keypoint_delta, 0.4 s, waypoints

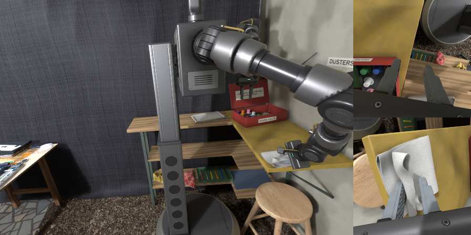R 455 516 718, -6 67 74, -5 -74 67, 24. L 383 302 1039, 0 100 0, -100 0 0, 38. Base. Camera 548, -3 36 93, 100 8 0

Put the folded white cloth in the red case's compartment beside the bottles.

R501491491500503498500496504 L500500500 B500500500
